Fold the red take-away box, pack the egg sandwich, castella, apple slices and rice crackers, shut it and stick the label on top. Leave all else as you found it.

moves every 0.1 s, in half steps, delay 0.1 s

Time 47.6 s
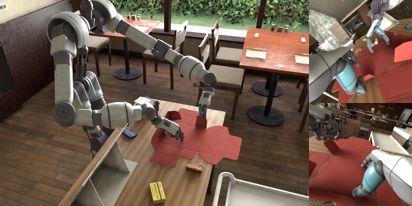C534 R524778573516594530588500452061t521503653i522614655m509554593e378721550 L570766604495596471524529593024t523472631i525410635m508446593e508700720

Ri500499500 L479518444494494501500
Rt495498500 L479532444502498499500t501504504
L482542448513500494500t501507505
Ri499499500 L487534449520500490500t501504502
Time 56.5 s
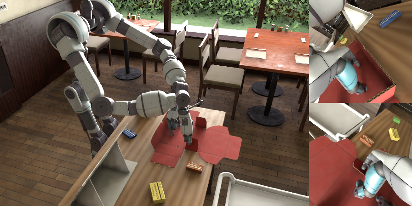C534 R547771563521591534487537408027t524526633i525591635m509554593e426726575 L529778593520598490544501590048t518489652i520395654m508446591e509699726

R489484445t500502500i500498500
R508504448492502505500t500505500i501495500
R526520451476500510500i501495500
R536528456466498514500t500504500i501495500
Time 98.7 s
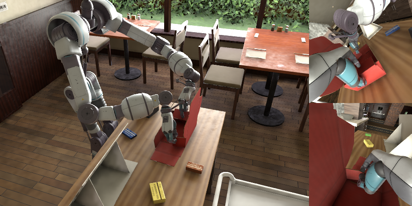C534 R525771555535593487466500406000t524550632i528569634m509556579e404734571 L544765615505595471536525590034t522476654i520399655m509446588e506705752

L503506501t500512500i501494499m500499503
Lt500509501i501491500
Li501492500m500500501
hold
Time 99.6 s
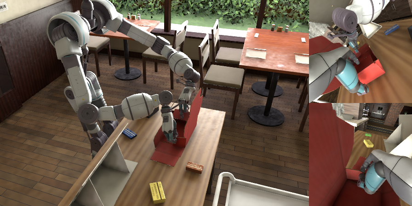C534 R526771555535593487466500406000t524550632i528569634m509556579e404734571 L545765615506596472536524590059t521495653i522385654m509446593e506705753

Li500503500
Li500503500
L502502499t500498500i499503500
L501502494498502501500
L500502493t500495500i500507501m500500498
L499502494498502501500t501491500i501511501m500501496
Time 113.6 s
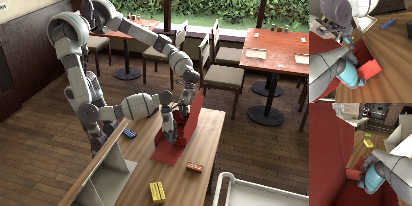C534 R526771555535593487466500406000t524550632i528569634m509556579e404734571 L545769615511598486538509592020t521468653i522410655m509446592e510699747

Lt500496500
hold
Lt500496500
hold
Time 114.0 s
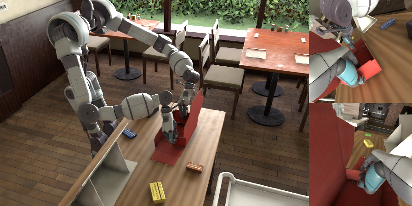C534 R526771555535593487466500406000t524550632i528569634m509556579e404734571 L545769615511598486538509592015t521463653i522410655m509446592e510699747

Lt500496500
Lt500497500
Lt500497500
Lt500497500
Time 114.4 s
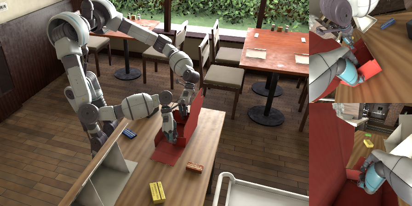C534 R526771555535593487466500406000t524550632i528569634m509556579e404734571 L545769615511598486538509592010t522458653i522410655m509446592e510699747

Lt500496500
Lt500497499i501505499
Lt500496498i501507499m500500499
Lt500495498i501508499m500500498
Lm500500498
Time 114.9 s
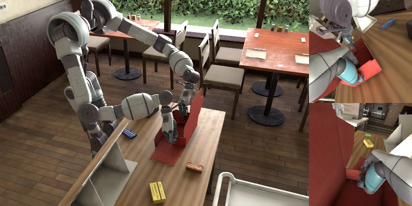C534 R526771555535593487466500406000t524550632i528569634m509556579e404734571 L545769615511598486538509592009t522457653i522411655m509446591e510699747

hold
Lt501494498m500500499
Lt501493498i501507499m500500498
Lt501492498i501508499
Lt501492498i501509499m500500498
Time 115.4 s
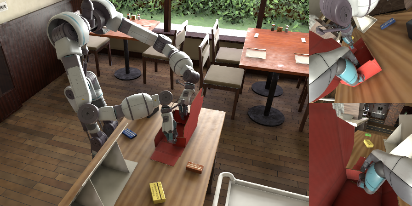C534 R526771555535593487466500406000t524550632i528569634m509556579e404734571 L545769615511598486538509592007t522456653i522412655m509446589e510699747

Lt501491497i501510498
Lt501490497i501511498
Rt505517490i504482488 Lt501489497i501512498m500500499
L501504502492500503500t501488496i502512497
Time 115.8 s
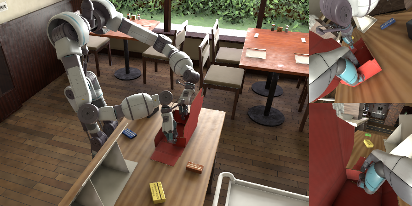C534 R526771555535593487466500406000t524550632i528569634m509556579e404734571 L545769615511598486538509592006t522456652i522413655m509446587e510699747

L502508503484500508500t502487496i502513497m500500499
L503514505478500509500t502486496i502514497
L503516505478500509500
L502524503485500507500t502486496i502515497m500500499
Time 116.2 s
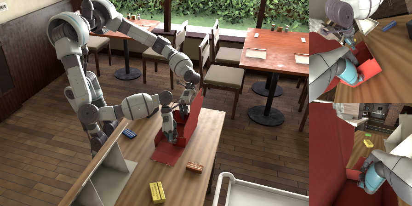C534 R526771555535593487466500406000t524550632i528568634m509556579e404734571 L545769615507597477538519591004t522454652i523414654m509446586e507704750

L500530500t502486496i502517496
L500528500t502485495i503518495m500500499
hold
Lt502484494i503519495m500500499
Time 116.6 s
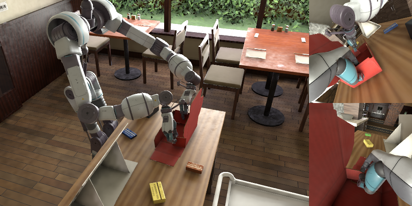C534 R525771555535593487465500406000t524550632i528568634m509556579e404734571 L545770616505595470537526589003t521453652i523414654m509445585e504707751

hold
Lt503482494i503520495m500501499
L499526498t503482493i503521494
Lt503481493i503522494m500501499
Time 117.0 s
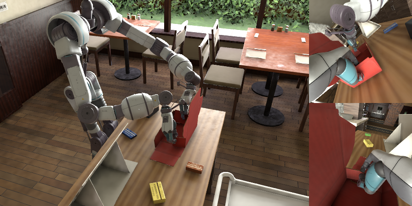C534 R525772555535593487465500406000t524550632i528568634m509556579e404734571 L545770616505595470537526589003t521452651i523415654m509444583e504707751

L500526500510500496500e509488492
L501524502521500492500t503479492i504524493m500501499
L502522503527500490500
L501520506529500489500t503479492i504524493m500501499
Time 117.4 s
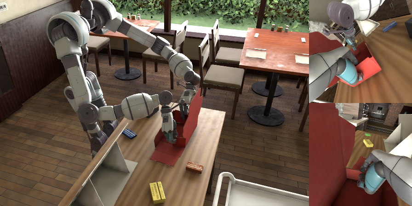C534 R525772555535593487465500406000t524550632i528568634m509556579e404734571 L545770616508597476538519591000t521451651i523416654m509444582e507704750

L503520508529502489500
L504518510529500489500t503478491i504525492
L505516511529500489500t503478491i504526491m500501500
L504516514529500489500i505527491
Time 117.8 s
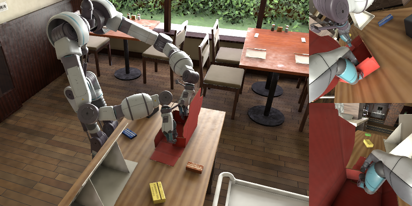C534 R525772555535593487465500406000t524550632i528568634m509556579e404734571 L546770617515599494539499592000t522447650i523418654m509444580e511696745

L507520515521500492500t503479490i505528490
L505524511
L505524511506500499500t504477489i505529490m500500499
Lt504476488i505529489
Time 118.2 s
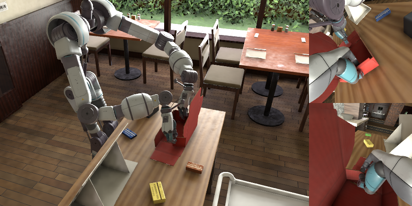C534 R525771555535593487466500406000t524550632i527568634m509556579e404734571 L546770618520598506538487592000t522446650i523419653m509445580e513692741

hold
L505524511t503475488i505530489m500499499
Lt503480491i504525492
L501520506t501492497i501510498m500501500
L501516502t500501500i500500501m500501501e504494491
L499512498i500499500
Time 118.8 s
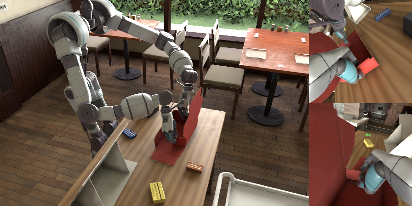C534 R525771555535593487466500406000t524550632i527568634m509556579e404734571 L546770618521598506538487591000t522446650i523419653m509444579e513692741

L501504497
L501498497t501499499i500501499
L501494497t501501499i500500499
L499492498t500509501i499495500m500500503
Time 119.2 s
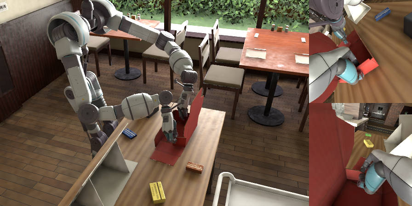C534 R526771555535593487466500406000t524550632i528568634m509556579e404734571 L546770617521598507538485591000t522449651i523415654m509445580e514691740

L499494498t500522502i499489501m500500507
Lt500524502i499487501m500501509
Lt500516501i500489500m500500507
Li500493500m500500505
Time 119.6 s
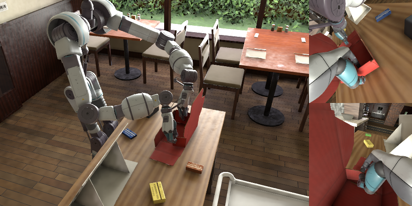C534 R526771555535593487466500406000t524550632i528568634m509556579e404734571 L546768617521597508538485591024t522468652i521403654m509446587e514690739

Lm500500503
Li499500500m500500502
Lt500500501i500502500
Li500503500
L498506501i500504500
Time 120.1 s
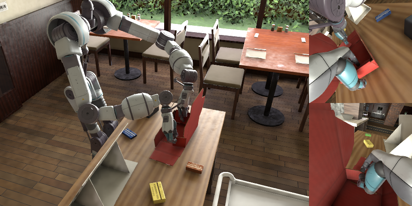C534 R526771555535593487465500406000t524550632i528568634m509556579e404734571 L546769617521597508538485591034t522475653i521397654m509446592e514690739

Li500504500
Li501505501
Lm499500501
Li501505500
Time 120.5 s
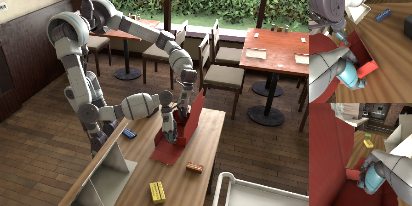C534 R526771555535593487466500406000t524550632i528568634m509556579e404734571 L546769617521597508538485591032t522475654i521399655m509445592e514690740

hold
L501504502
Li500503500m500500501
hold
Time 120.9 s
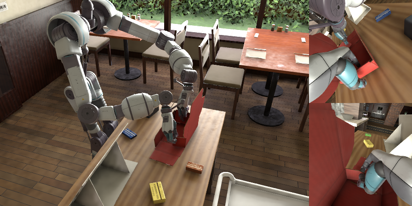C534 R526771555535593487466500406000t524550632i528568634m509556579e404734571 L546769617521597508538485591031t521475654i521402655m508446592e514690739

Lm501500502
hold
Li500503499
hold
hold
hold
hold
Lm499500501
Li501501501
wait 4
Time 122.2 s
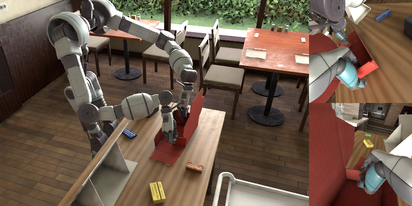C534 R526771555535593487466500406000t524550632i528568634m509556579e404734571 L545769617521597508538485591030t521475654i522403655m508446593e514690740

hold
Li500501500
hold
Li500500499
Lm501500501
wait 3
Li499501500
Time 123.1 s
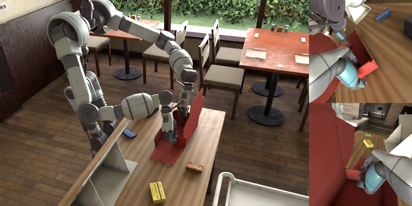C534 R526771555535593487466500406000t524550632i528568634m509556579e404734571 L546769617521597508538485591031t521475654i521402654m509446593e514690740

hold
Lm499500501
Li500501501
hold
hold
hold
Li501502500
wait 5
L501504502t500498500m501500500
Lt500495500i500501500
hold
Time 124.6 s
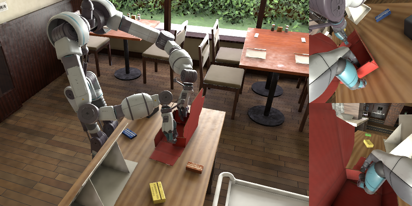C534 R526771555535593487466500406000t524550632i528568634m509556579e404734571 L545769617521597508538485591031t521474654i521402655m508446593e514690740

L502502503t500496500
Lt500496500m499500500
L502504503t500496500i500501500
L502504503t500496500i500501500
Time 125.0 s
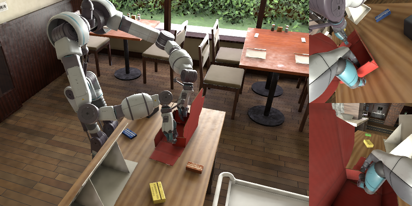C534 R525771555535593487466500406000t524550632i528568634m509556579e404734571 L546769617521597508538485591025t522469654i521401655m509446593e514690740

L503504505t499496500
Lt499496500i500501500
L503504505t499496500i500501500
Lt500496500i500501500
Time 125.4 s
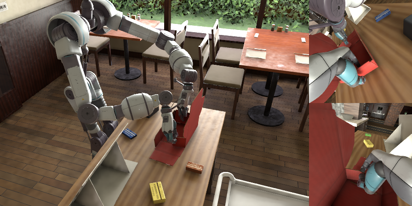C534 R525771555535593487466500406000t524550632i528568634m509556579e404734571 L546769617521597508538485591021t521464654i521400655m508445592e514690740

Lt500496500i500500499
L504504502t500496500
Lt500496500
Lt500496499i500501500
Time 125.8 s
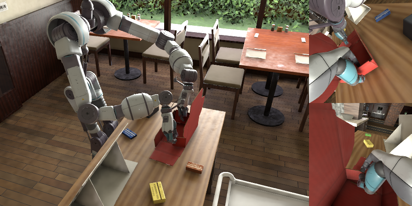C534 R526771555535593487466500406000t524550632i528568634m509556579e404734571 L546769618521597508538485591017t521459654i521398654m508445592e514690740

Lt500496500
Lt500497500
Lt500497500i501501500
Lt500496500
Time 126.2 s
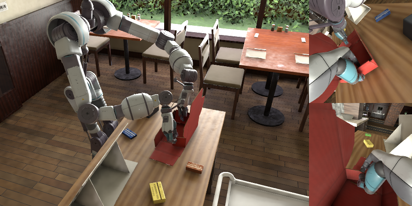C534 R525771555535593487466500406000t524550632i528568634m509556579e404734571 L546769618521597508538485591012t521454653i521398654m508445592e514690740

hold
Lt500497500
Lt500498498i500505500
Lt500497498i500507500m500500499
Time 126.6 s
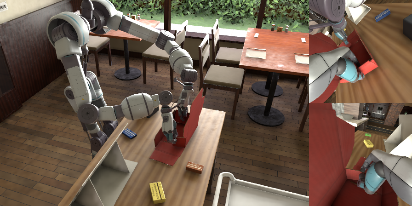C534 R525771555535593487466500406000t524550632i528568634m509556579e404734571 L546768618521597508538485591009t522450654i521397654m508445592e514690740

Lt500497498m500500498
L502504503i501506500m500500497
hold
Lt500499500
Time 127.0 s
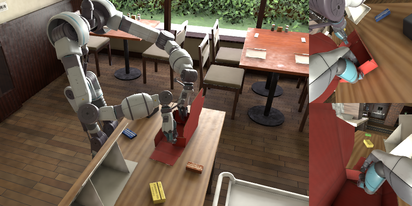C534 R525771555535593487466500406000t524550632i528568634m509556579e404734571 L546769618521597508538485591004t522447651i521401654m508445590e514690740

hold
hold
L503500498492502505500
L506498499479506511500t500499500
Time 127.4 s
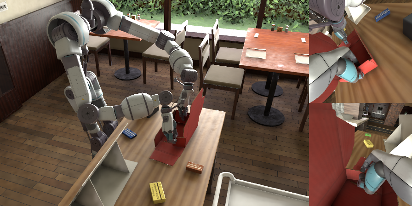C534 R526771555535593487466500406000t524550632i528568634m509556579e404734571 L546769618521597508538485591003t522447651i522402654m508445589e514690741

L507500500467508516500t500498500i500503500
L507502503464504518500t500496499i500504500m501500499
L505506504464502518500t501494498i501505500
L503506505463500516500t501492498i501506500
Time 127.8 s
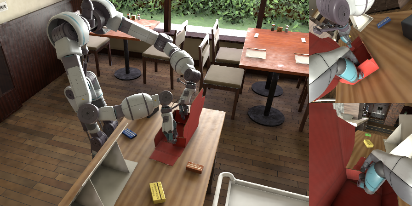C534 R526771555535593487465500406000t524550632i528568634m509556579e404734571 L547769617511599488542506591003t522448652i522404654m508445589e511697746

L502510503465500515500i501507499m500500499e465554524
L505512504467500516500t500491497i500507499
L504512502471500514500t500490497i500508499m500500498
L504516502476498510500t501490497i501508499
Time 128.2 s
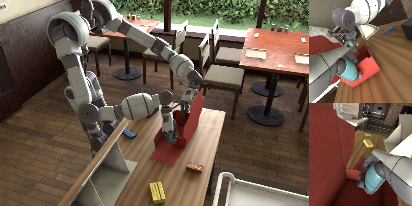C534 R526771555535593487465500406000t524550632i528568634m509556579e404734571 L547770618501594465540532586000t522445652i522407654m509445588e504708751

L502518499484498508500t501490497i501510499
L501520497t502491497i502512498
L498520497i502513498m500500499
L497518495t502493497i502515497
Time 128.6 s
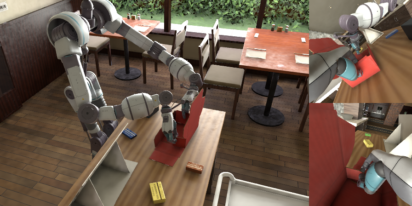C534 R526771555535593487465500406000t524550632i528568634m509556579e404734571 L547771619496589454537544581000t521439650i522406655m509445586e499715752

hold
Lt503492497i502517497m500500499
hold
L497510495t503491497i502519497m500500499
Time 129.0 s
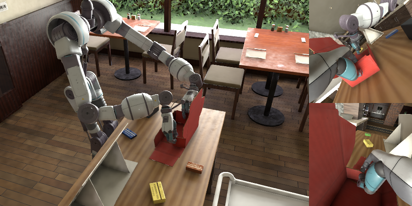C534 R525771555535593487465500406000t524550632i528568634m509556579e404734571 L547772619496588453537545581000t521438650i522406654m509445585e499715752

L498504497t503490496i502520497m500500499
R505502504 L504502502502502499500
R510502515500502500500 L511502510502504499500t504488495i503521496m500500499
R515502528500504500500 L521502518500506500500t504487494i503522495m500500498
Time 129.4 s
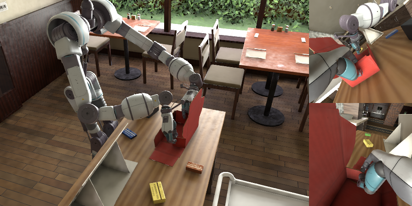C534 R525772555535593487465500406000t524550632i528568634m509556579e404735571 L547771619496589454538544581000t521438650i522407655m509445584e499715752

R517502534500506500500 L526502526500506500500
R517502539500506500500e528504522 L530504529500506500500t503485493i503523495e511486498
R518502543500508500500e530504526 L532502532500506500500i503524495
R519500545500508500500 L533502534500506500500t503484492i503525494m500500499
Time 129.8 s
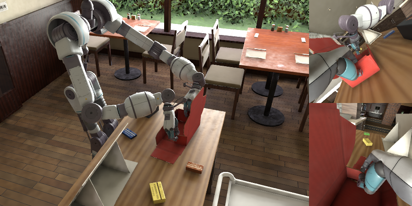C534 R528772562534593486462500408000t524550632i528568634m509556579e408736576 L552771624494589454541544580000t522438650i522407654m509445583e500713752

R521502548501508502500 L534502535500508500500
R521502548501508502500 L535502537501508502500t504482492i504526494
R520502551500508500500 L537502536501508502500t504482491i504527493m500500499
R520502551500508500500e534504535 L537504536500508500500t504481491i504528493
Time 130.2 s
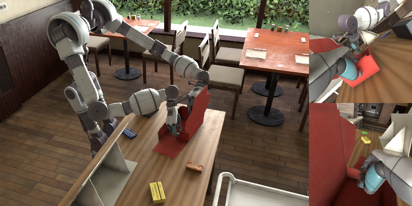C534 R532771571533593484456500410000t524550632i528568634m509556579e415737583 L559771631492589454545544577000t521439650i522408654m509445582e502711750

R521502553500508500500e534500535 L536504539500508500500t504480490m500500499
R522502550500508500500t504519489i504483489 L536502539500508500500t504479490i504529492m500500499
R523502552500508500500 L536502539501508502500t505479489i505530491
R519504549500508500500 L533504534501508502500t505477488i505531491m500500499
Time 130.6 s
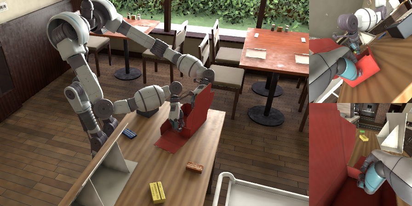C534 R536771581533593482451500413000t525550632i527568634m509556579e423737591 L566771639489588455550544575000t521438650i522409654m509445581e505708747

R518504548500506500500 L532502532502508499500
R518502543500506500500e522512557 L531502530502508499500t505477488i505532491m500500499
R517500539500506500500e518518574 L528502530
R514502538500506500500e515518573 L525504525501506502500
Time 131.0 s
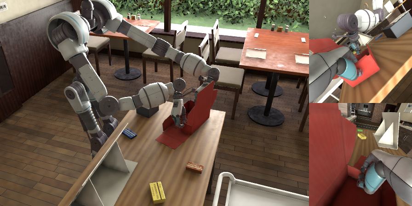C534 R540771591531593480447500416000t525550632i527568634m509556579e428738600 L572771646487589456554544572000t522438650i523409654m509445580e507704741

R514502534500504500500e512512561 L522504524
R509504522500502500500e508508542 L516504514500504500500
hold
hold
